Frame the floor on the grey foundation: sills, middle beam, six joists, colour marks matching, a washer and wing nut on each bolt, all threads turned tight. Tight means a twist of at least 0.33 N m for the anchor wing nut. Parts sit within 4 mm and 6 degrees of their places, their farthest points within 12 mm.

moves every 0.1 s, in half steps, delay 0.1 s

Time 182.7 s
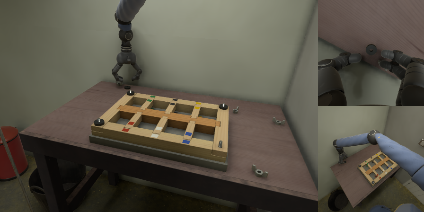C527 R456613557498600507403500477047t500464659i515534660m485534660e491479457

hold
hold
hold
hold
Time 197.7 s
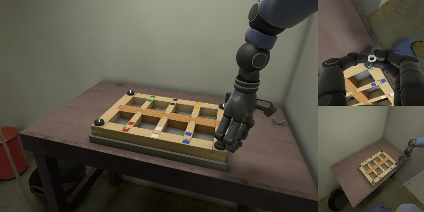C527 R559597385500600500425500434011t500481658i515516660m485514659e572455293

hold
hold
hold
R492496506
R488496517498500501500
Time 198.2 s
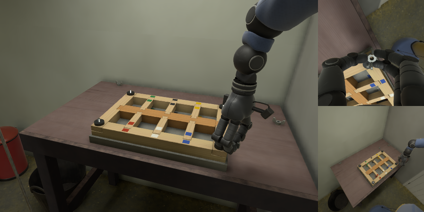C527 R558599385500600500425500434011t500481658i515516660m485514659e572455294

R481498531494500502500
R478498539491500502500
R478500536493500501500
R483500527494500502500
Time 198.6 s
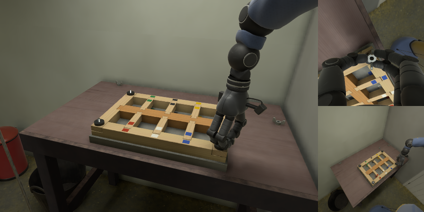C527 R555599391499600497425497434011t500481658i515516660m485514659e574456303

R489502512
R494504502
R497508497
R497508497
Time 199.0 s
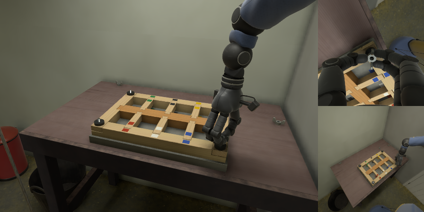C527 R553600394498600494425494434011t500481658i515516660m485514659e575457309

R499508498
R497508500
hold
Ri500490495m500494499
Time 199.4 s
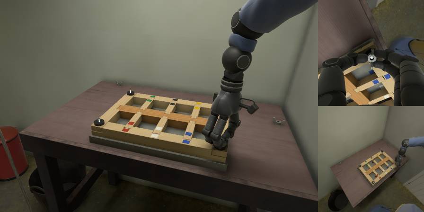C527 R553602394498600494425494434011t500482658i515516659m485514659e575457311

hold
hold
R497500500500524497500
R499500498499550496500
R499500498498574494500
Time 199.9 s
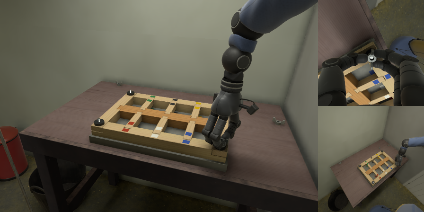C527 R553602394498600494421495438010t500482658i515516659m485513660e575457311

R499500498498590494500
R499500498498600494500
R499498498498604494500
R499498498498602494500e497506497
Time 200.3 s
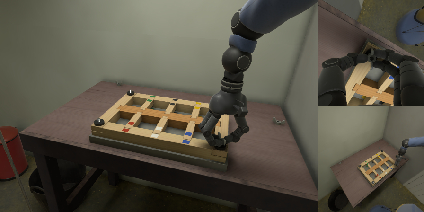C527 R553602394498600494400497494010t500481658i515515659m485513660e575457311

R497500497496602493500
R497498497496602493500
R497498497496602493500
R497500497498602494500i500492496m500496499
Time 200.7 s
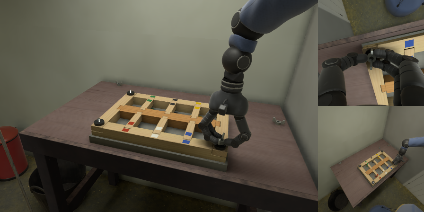C527 R553602394498600494421502561011t500481658i515515659m485513660e575457310

R497498497498590494500t500503499i500497499m500498500
R497496497499572496500t500500499i500501500m500501500
R499498498499542496500t500498500i500502500m500502500
R499498498499518498500t500497500i500503500m500503500
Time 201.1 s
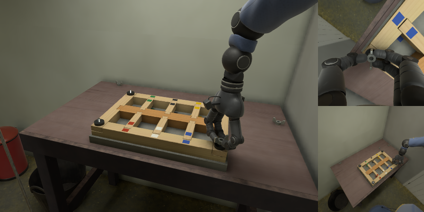C527 R553602393498600495473505596012t500480659i515515660m485513660e575457310

Rt500496500i500504500m500504500
Rt500490499i500512500m500514500
Rt500485502i500520502m500522502
Rt500485509i500519509m500523510
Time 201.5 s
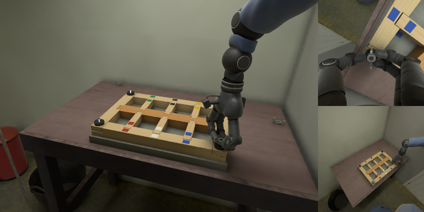C527 R553602393498600494480505598022t500475659i515520659m485519660e575457310

Rt500489509i500512508m500515510
Ri500507507
hold
Rt500499501
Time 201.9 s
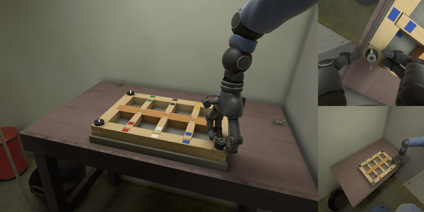C527 R553602393498600494480505598058t500459667i515539668m485540669e575457310

R489494506504498499500t500498501
R472488520510492497500t500500499
R459480529512484495500t500501499
R450476531507478496500t500500499
